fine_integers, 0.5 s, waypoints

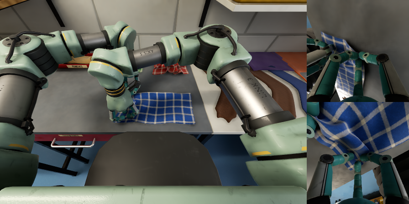R 355 118 793, 0 0 -100, -94 -34 1, 15, tips 0 -19 142, 13 7 139, -11 6 139. L 470 115 804, -37 2 -93, 81 49 -31, 1, tips 0 11 144, 7 -2 141, -8 -2 142. Base. Head 0 52. Camera 102 1 1207, 62 0 -79, 0 -100 0
35482,11816,79292,25694,-17967,-20,1507,0,-1918,14153,1254,731,13945,-1128,631,13896,46996,11511,80443,-14089,-24079,2409,141,0,1058,14358,713,-209,14075,-782,-210,14169,0,0,0,-15,8990

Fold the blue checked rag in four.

35366,11799,79130,25732,-17993,-46,5176,0,-3513,14705,2957,1662,14733,-2803,1686,14668,46934,11499,80509,-14091,-24079,2406,1568,0,-980,13004,-1699,942,12236,1625,970,12172,1,-2,-4,-13,8985
